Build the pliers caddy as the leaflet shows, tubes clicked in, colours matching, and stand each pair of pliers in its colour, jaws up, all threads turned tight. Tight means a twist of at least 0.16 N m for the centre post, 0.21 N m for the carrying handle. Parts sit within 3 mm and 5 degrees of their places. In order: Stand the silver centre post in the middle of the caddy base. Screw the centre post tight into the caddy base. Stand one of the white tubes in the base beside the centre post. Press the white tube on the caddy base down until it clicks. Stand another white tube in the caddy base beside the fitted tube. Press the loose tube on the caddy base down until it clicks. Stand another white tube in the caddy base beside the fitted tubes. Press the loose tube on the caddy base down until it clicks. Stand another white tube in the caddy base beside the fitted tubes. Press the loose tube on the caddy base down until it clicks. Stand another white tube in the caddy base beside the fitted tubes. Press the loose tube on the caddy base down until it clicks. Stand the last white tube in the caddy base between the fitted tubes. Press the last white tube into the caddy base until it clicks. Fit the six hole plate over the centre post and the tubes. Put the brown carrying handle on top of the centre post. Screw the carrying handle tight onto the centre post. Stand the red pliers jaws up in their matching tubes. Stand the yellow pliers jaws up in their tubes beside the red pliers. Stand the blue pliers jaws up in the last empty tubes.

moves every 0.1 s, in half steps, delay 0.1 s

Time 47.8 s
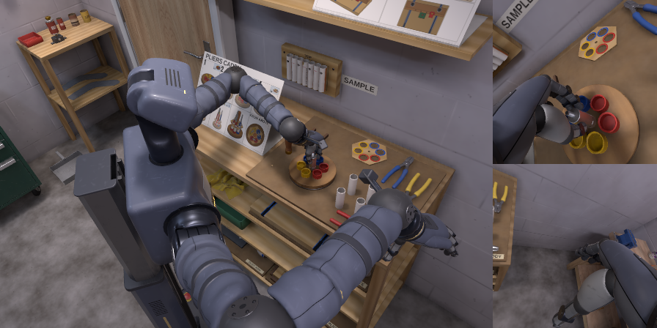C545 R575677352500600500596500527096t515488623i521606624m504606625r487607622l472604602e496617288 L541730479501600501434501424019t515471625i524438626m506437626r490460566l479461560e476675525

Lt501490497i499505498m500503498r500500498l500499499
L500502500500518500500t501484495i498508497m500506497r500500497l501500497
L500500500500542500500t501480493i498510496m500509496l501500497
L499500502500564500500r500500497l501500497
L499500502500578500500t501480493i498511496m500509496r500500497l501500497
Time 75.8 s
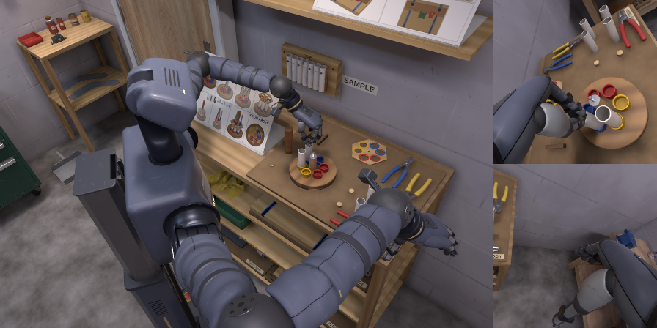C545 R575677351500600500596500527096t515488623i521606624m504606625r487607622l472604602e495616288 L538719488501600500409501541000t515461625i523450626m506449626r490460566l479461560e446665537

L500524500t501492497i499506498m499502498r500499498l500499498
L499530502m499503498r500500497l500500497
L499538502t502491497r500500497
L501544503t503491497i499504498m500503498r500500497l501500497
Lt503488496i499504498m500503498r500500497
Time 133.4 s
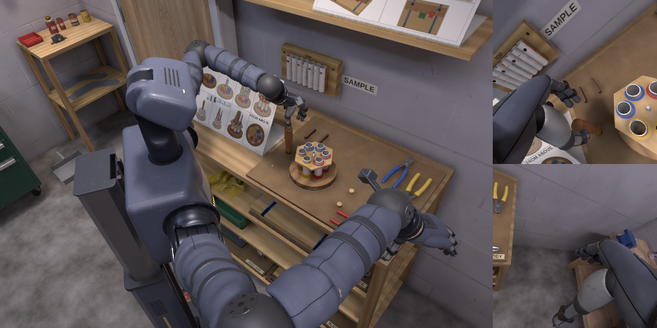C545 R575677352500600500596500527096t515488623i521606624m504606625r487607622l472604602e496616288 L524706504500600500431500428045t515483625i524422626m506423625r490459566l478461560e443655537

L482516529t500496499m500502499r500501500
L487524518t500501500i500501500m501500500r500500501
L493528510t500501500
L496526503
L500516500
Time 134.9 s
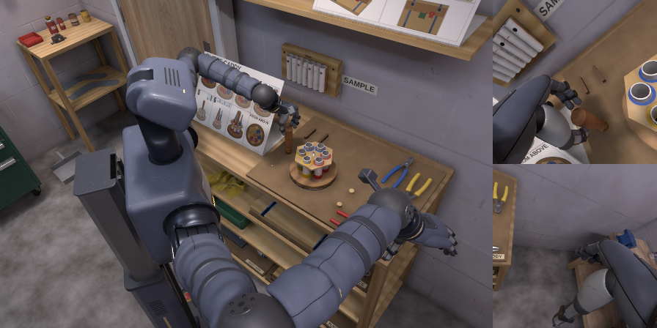C545 R575677352500600500596500527096t515488623i521606624m504606625r487607622l472604602e495616288 L521721508500600500430500428034t515478624i524429625m506429625r490460566l479461560e439661537

Lt500496500i500505500m500505500
Lt500496500i500505500m500505500
Lt500496500i500505500m500505500
Lt500498500i500501500m500501500
Lt500492498i499502499m500502499r500500498l500500499
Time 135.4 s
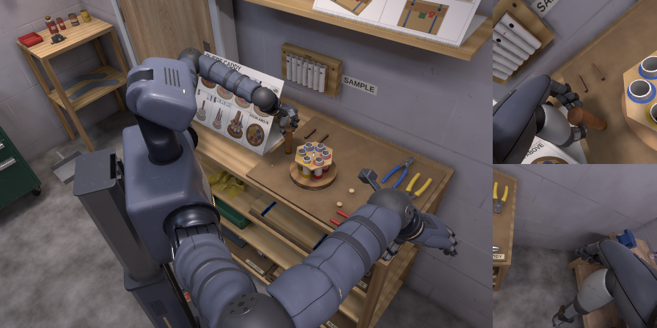C545 R575677352500600500596500527096t515488623i521606624m504606625r487607622l472604602e495616288 L521722508500600500431500428026t515476625i524434626m506434626r490460566l479461560e439661537

Lt501486496i499504498m500505497r500500497l500500497
Lt501485496i499506498m500506497
L500494500i499508498m500508497r500500497l501500497
L500474500r500500497
L503448499l501500498e496482500
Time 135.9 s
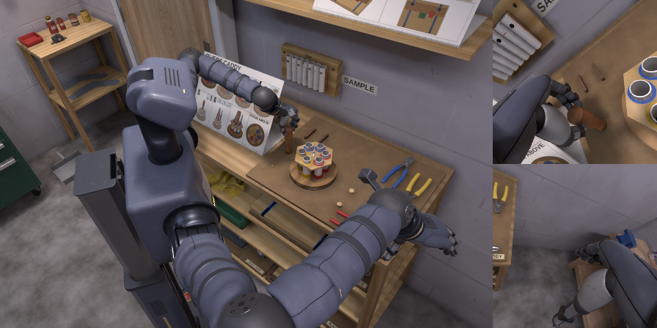C545 R575677352500600500596500527096t515488623i521606624m504606625r487607622l472604602e495616288 L521720508500600500431500428024t516473624i524434625m506434625r490460562l480461556e438661537

L504426497500498500500r500500497l500500498e501474498
L507414490500494500500e515470496
L516412475500484500500r500500497l500500498e546462491
L528418458499472502500e581450483
L543432441499460502500e615442468
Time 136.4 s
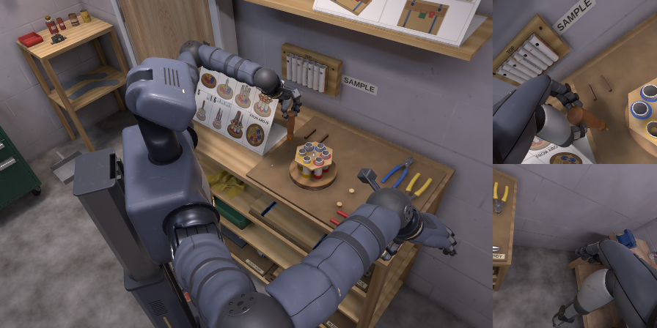C545 R575677352500600500596500527096t515488623i521606624m504606625r487607622l472604602e495616288 L524698503500600500440500420024t516473624i524434625m507434625r491460558l479461553e447651535

L553444425500450500500r499499498l500499499e634440450
L555454420502446501500e630424430
L553464421502448501500e613414414
L546484431500454500500r500498499l500499499e589426414
L535508444500462500500e567448423
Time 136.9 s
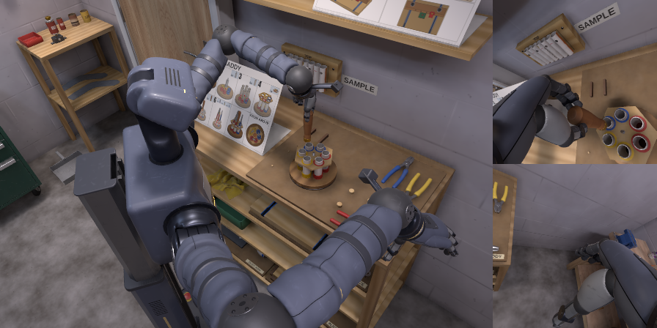C545 R575677351500600500596500527096t515488623i521606624m504606625r487607622l472604602e496616288 L539688481499600500486500401024t516473624i524434625m507434625r490458556l478459551e478632516

L522526468500478500500e541468446
L510534489500490500500e517482473
L502524501e506492492
hold
hold
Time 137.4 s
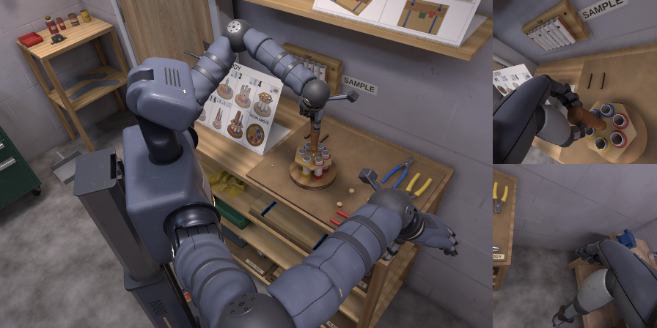C545 R575676352500600500596500527096t515488623i521606624m504606625r487607622l472604602e496616288 L541694479499600500493500400024t516473624i524434625m507434625r490458556l478459551e484627508

hold
L501498498
hold
hold
L500498500
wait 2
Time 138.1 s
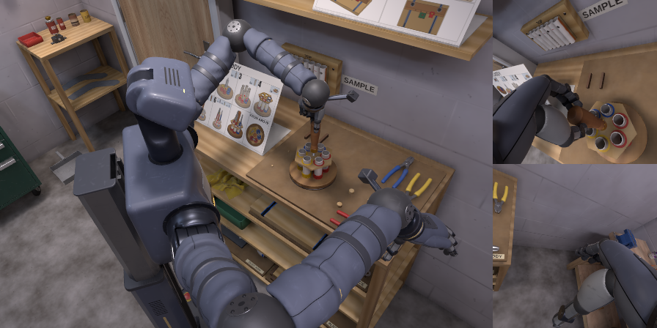C545 R575677352500600500596500527096t515488623i521606624m504606625r487607622l472604602e496616288 L541694479499600500493500400024t516473624i524434625m507434625r490458556l478459551e484627508

hold
L500504500
L499510502
L499516502
L500516500
L498516499
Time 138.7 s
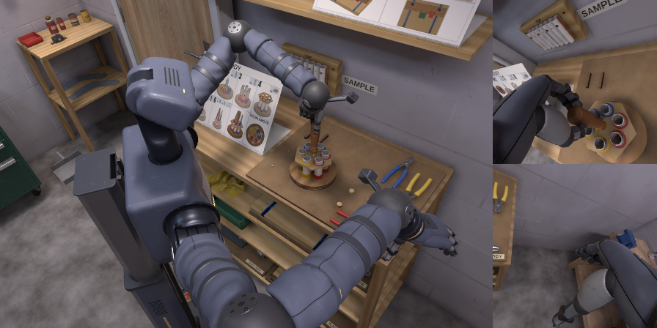C545 R575677352500600500596500527096t515488623i521606624m504606625r487607622l472604602e496616288 L541696479499600500493500400024t516473624i524434625m507434625r490458556l478459551e485628508

L498514499500504500500
L500508500500526500500
L500504500498554499500
L502504501498582499500e446504545
L502504501500600500500
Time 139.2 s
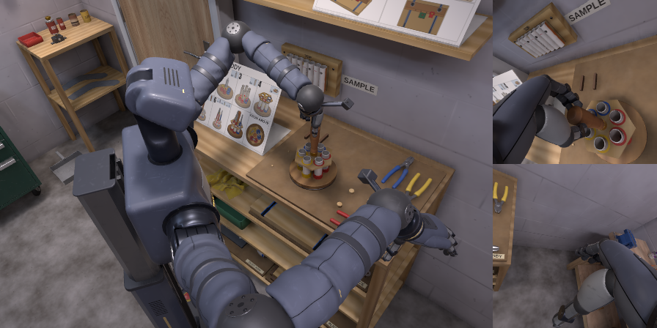C545 R575677351500600500596500527096t515488623i521606624m504606625r487607622l472604602e496616288 L541698479500600500458500409024t515474624i523435625m506435625r490458556l478459551e479630514

L500502500500608500500e417524565
L500504500498608499500
L500504500498606499500
L500502500500604500500e427544543
L500502500501596498500
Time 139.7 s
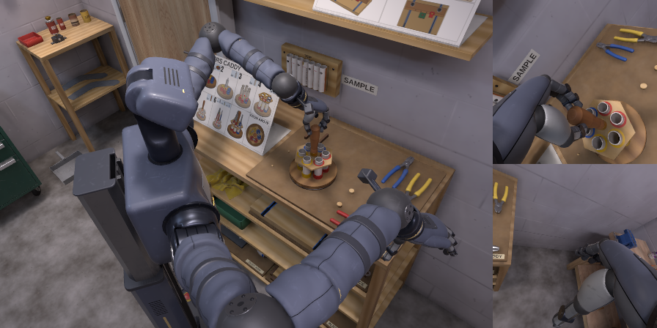C545 R575677352500600500596500527096t515488623i521606624m504606625r487607622l472604602e496616288 L541698479499600500403499475024t516474624i523435625m506435625r490458556l478459551e458639530

L500502500499586497500
L500502500498580499500e476524513
L500504500498580499500
L502502501500580500500e510540507
L502502501500584500500e529560505
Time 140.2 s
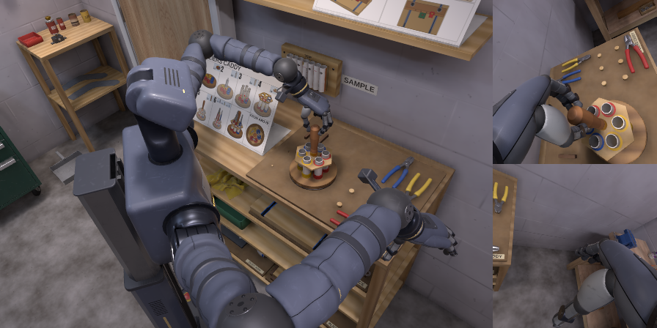C545 R575677352500600500596500527096t515488623i521606624m504606625r487607622l472604602e495616288 L541698479500600500414500551024t516474624i523435625m506435625r490458556l478459551e454647533

L500504500499592502500e546558497
L500504500499592502500
L500502500498586499500
L500502500500574500500
L500502500500558500500
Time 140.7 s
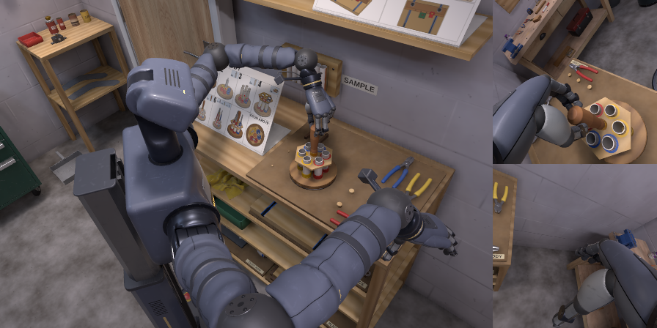C545 R575677352500600500596500527096t515488623i521606624m504606625r487607622l472604602e495616288 L541698479500600499476501597024t516474624i523435625m506435625r490458556l478459551e467657530

L500502500500540500500t499485496m499506498l500499500
hold
L500502500502506501500
hold
hold
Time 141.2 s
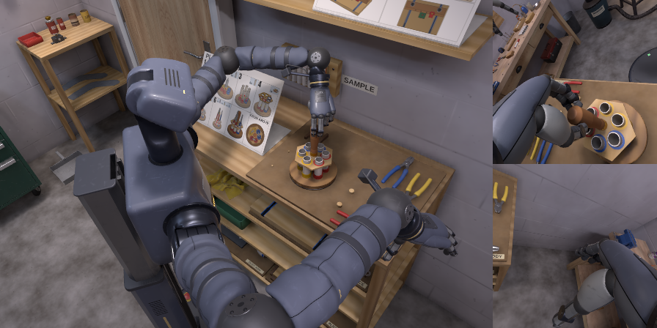C545 R575677352500600500596500527096t515488623i521606624m504606625r487607622l472604602e495616288 L541698478500600500500500600024t516474624i523435625m505435625r490458556l478458551e471657528

Lt499491498i500504499m500503499
L500502500500498500500t500499500i500501500m500501500
L499502502500468500500t500501500i500499500m500499500
L501504503500434500500t500502500i500497500m500497500e447492524
L499502502500410500500t500503500i500496500m500496500
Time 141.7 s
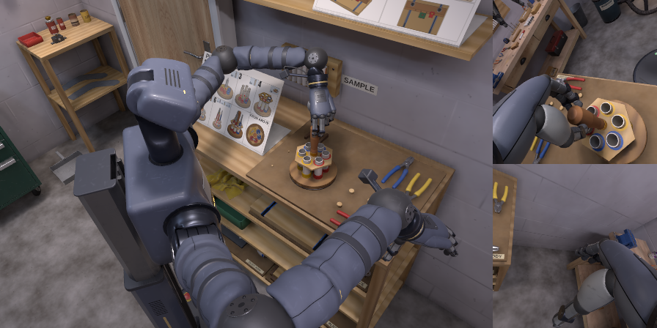C545 R575677351500600500596500527096t515488623i521606624m504606625r487607622l472604602e496616288 L541699479499600500468499595028t516476624i524432625m505433625r490458556l478458551e466657531

L497498501500402500500t500504500i500495500m500495500r500501501l500501501e433478521
L498498499498406499500m500495500r500503503l500500503
L501496498498414499500r500502506l500501504e459472507
L502498496500416500500m501498500l501503504
L501500498500416500500r500500503l501502504
